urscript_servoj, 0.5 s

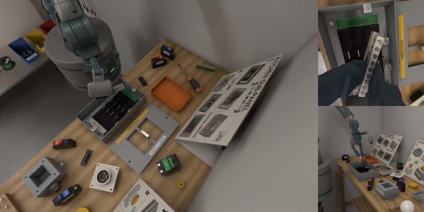R joints 18 7 137 0 25 95, 402 -123 150, 18 -6 -98, 90 -39 19, 9. Torso joints 202. Base. Camera 781 -261 713, -30 34 -89, 76 65 -1
servoj([0.3175, 0.1303, 2.3866, -0.0051, 0.4358, 1.6655])
rq_move(230)
set_torso([0.202])
set_base([0.000, 0.000, 0.0000])

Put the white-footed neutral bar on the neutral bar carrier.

servoj([0.4711, 0.2311, 2.2109, -0.3283, 0.5894, 2.7569])
rq_move(255)
set_base([0.000, 0.000, -0.0001])
